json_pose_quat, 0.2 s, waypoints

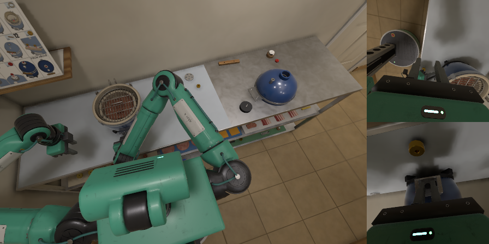R 437 130 65, 77 1 -64, -1 100 0, 14. L 370 310 252, 0 0 -100, 100 1 0, 35. Base. Camera 45 -76 940, 40 -11 -91, -29 -96 -1
{"right": {"position": [0.437, 0.130, 0.065], "rotation": [0.424, -0.005, 0.906, 0.001], "gripper": 0.014}, "left": {"position": [0.370, 0.310, 0.252], "rotation": [0.002, -0.705, -0.709, 0.000], "gripper": 0.035}, "base": [0.000, 0.000, 0.000]}

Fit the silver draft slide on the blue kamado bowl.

{"right": {"gripper": 0.026}}
